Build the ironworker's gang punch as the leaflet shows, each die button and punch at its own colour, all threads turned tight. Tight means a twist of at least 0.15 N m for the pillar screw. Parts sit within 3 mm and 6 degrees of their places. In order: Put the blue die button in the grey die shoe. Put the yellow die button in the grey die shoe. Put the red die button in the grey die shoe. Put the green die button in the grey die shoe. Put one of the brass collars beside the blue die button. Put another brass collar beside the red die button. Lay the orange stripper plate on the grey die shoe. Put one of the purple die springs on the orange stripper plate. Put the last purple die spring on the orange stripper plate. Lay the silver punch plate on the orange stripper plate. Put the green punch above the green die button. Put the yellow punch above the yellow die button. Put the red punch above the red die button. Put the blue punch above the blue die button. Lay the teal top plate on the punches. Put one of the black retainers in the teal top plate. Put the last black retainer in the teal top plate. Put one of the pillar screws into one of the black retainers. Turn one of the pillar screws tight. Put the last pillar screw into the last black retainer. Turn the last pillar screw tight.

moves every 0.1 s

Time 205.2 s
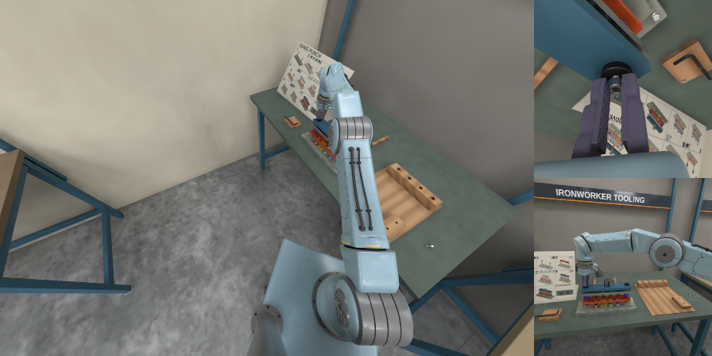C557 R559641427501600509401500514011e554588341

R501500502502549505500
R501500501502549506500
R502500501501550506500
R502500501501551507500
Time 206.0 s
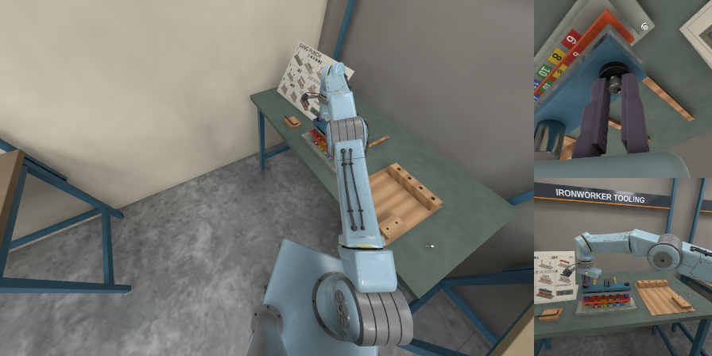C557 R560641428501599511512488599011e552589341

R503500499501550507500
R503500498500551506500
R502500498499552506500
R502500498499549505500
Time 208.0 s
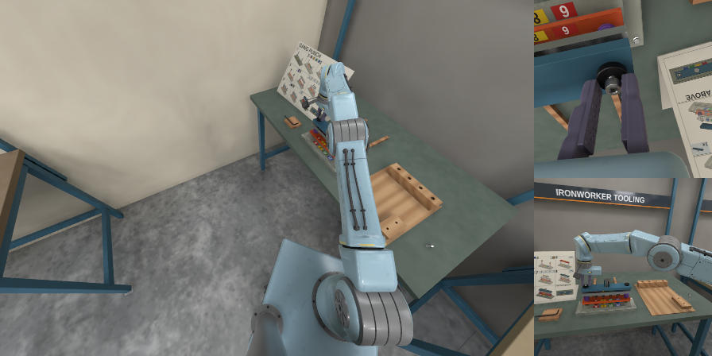C557 R559640429500599511440491579019e553590342

R497500497498449494500
R497500497498449495500
R498501496498450495500
R500500496498450495500
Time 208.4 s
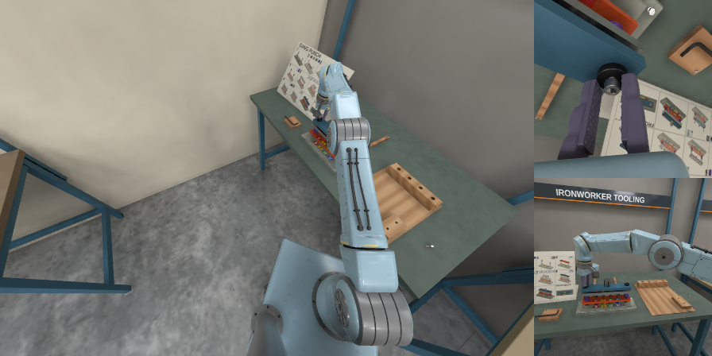C557 R558641428500600509403498523019e553588341

R500500496498450496500
R501501496499451496500
R502500496499451496500
R502499497498451497500
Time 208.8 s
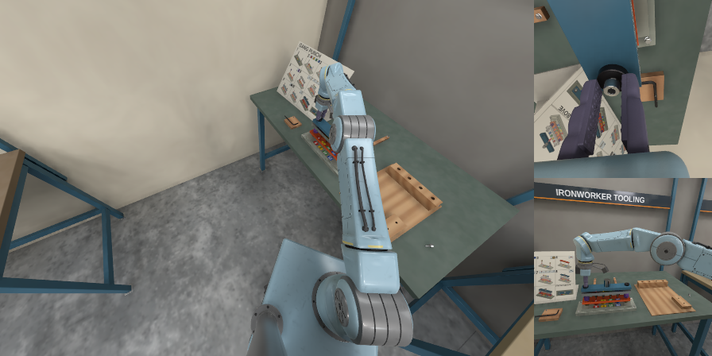C557 R558640426501600507418505442019e555586341

R503501498498451497500
R504501498499451497500
R504499498500452498500
R504500500500452498500
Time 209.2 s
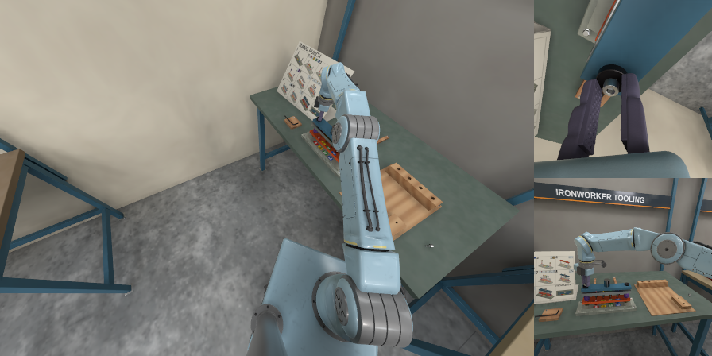C557 R560641425500600506479505402019e557586340

R504500500500451497500
R504500501500451497500
R503500501501451497500
R503501502501454497500e510502500
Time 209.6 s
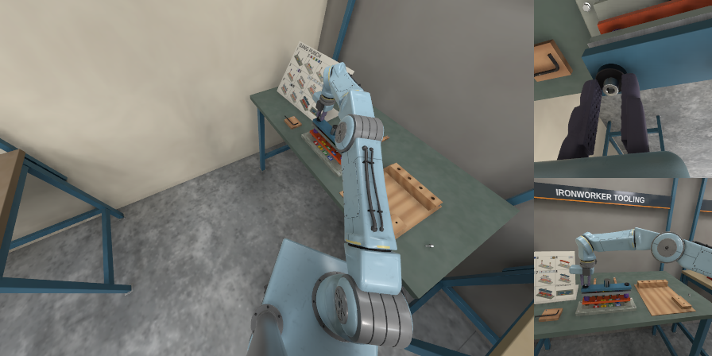C557 R561641425500600506551505414019e559586340

R503499502501459497500
R503500502500472498500
R500499501500488499500
hold
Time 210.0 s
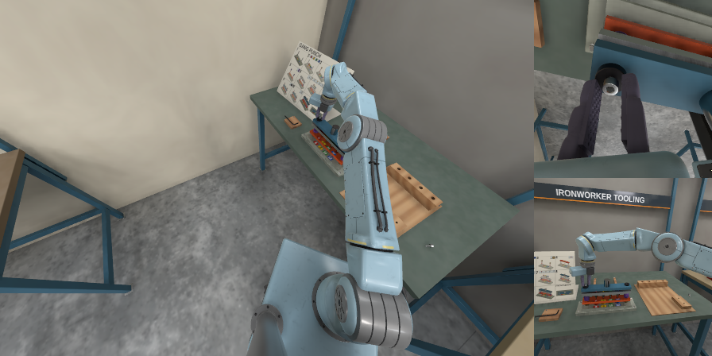C557 R562640426501600507582503443019e562587340

hold
R500500500500500500480
R499500501
R498500502500503500500
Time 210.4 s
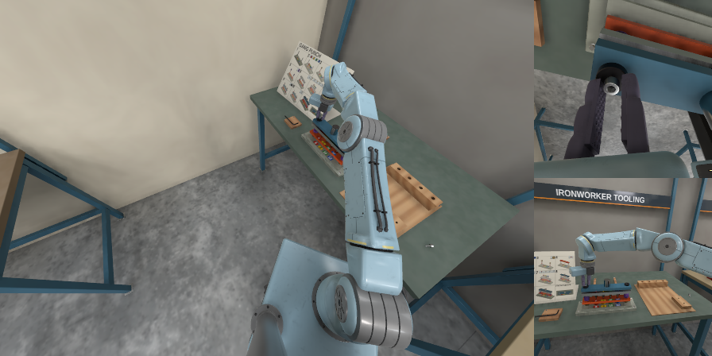C557 R562640426501600507583504444016e561588341

R499500500499517501500
R499501499499531502500
R499501499500541503500
R498501499500547503500
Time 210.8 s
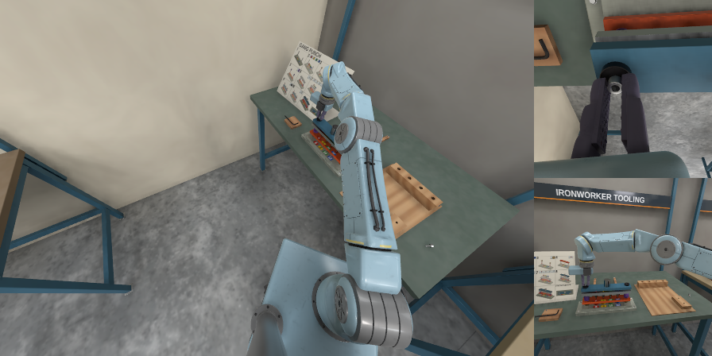C557 R561640426501600506553505415012e560589341

R498501499500549503500e491497501
R498501499500549503500
R498500500500549503500
R498500500500549503500
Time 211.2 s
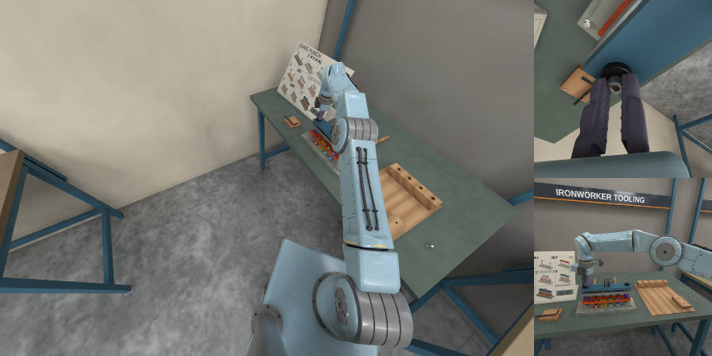C557 R560641426500600506481506402011e557589341

R499500500501549503500
R499500501501549503500
R499500501501549503500
R499500501501549503500
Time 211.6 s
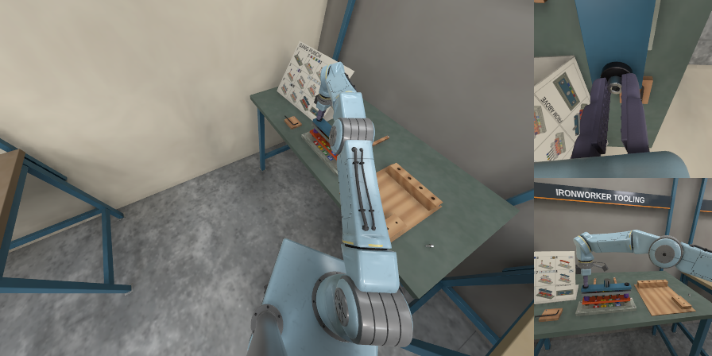C557 R559641426500600507425505433011e555588341

R499500501501549503500
R500500501501548504500
R500500502502548504500
R501500502502549504500
